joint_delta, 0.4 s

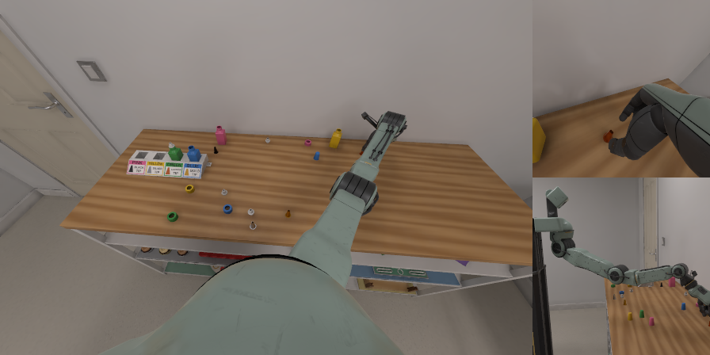R joints 33 64 40 -3 -64 28, 823 -447 61, 21 14 -97, 57 -82 1, 25, tips 20 26 149, 20 87 150, 8 53 89, -13 48 79. Torso joints 542. Base. Head 5 50. Camera 107 6 638, 64 5 -77, 8 -100 0

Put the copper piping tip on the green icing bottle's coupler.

R498499498499503502497t500503500i500498500m500500500r500500500 B500500500 E501500
